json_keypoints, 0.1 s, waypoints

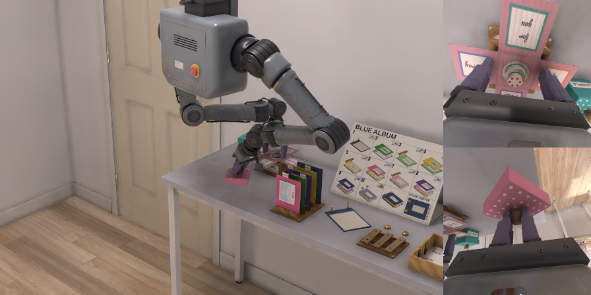R 126 -40 133, 2 52 -85, -100 3 0, 20. L 425 63 86, 0 0 -100, -17 99 0, 86. Base. Camera -1353 -1715 1185, 59 71 -39, 77 -64 0
{"right": {"points": [124.0, -102.4, 235.3, 146.3, -40.4, 133.0, 106.0, -39.1, 132.9]}, "left": {"points": [424.9, 62.9, 205.9, 415.9, 115.2, 85.9, 433.7, 10.5, 85.9]}, "base": [0.0, 0.0, 0.000]}

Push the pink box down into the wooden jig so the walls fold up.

{"right": {"points": [123.5, -102.5, 235.6, 141.0, -40.4, 133.3, 110.5, -39.4, 133.2]}, "left": {"points": [441.5, 64.7, 196.4, 432.4, 117.3, 76.6, 450.3, 12.6, 76.3]}, "base": [-0.3, 0.0, 0.000]}
